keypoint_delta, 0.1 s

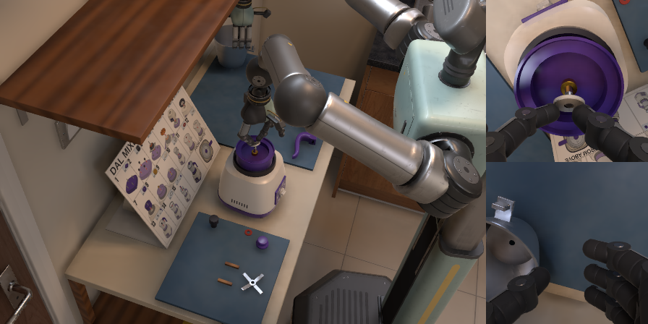R 44 1118 1592, 0 100 0, 7 0 -100, 28, tips 0 -24 145, 23 22 146, 0 22 147, -23 22 147. L 82 1058 1053, 0 100 1, -80 0 -60, 10, tips 0 13 144, 23 -78 145, 0 -14 145, -23 -78 146. Base. Camera 1291, 3 74 67, 100 -5 0

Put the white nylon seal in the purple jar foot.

R500500500t500501500i500500500m500500500r500501500 L501512499507499505492499494t500495498i500500500m500507498r500500499 B500500500
